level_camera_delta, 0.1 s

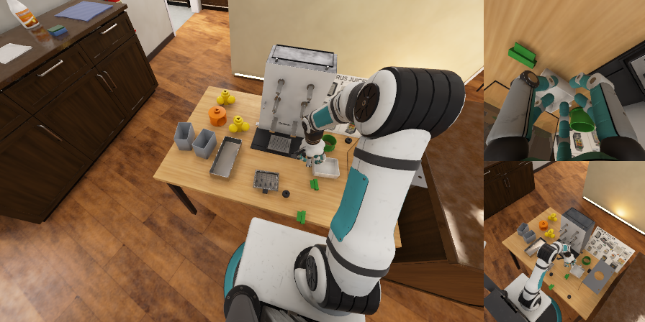R 335 739 470, 26 97 -2, 40 -8 91, 40, tips 0 -30 147, 26 -8 147, 16 22 147, -16 22 147, -26 -8 147. Base. Head 16 58. Camera 815, 0 85 53, 100 0 0

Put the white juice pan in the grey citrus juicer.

R509499502499505498488t500506497i488504495m493490495r507490495l512504495 B500500500
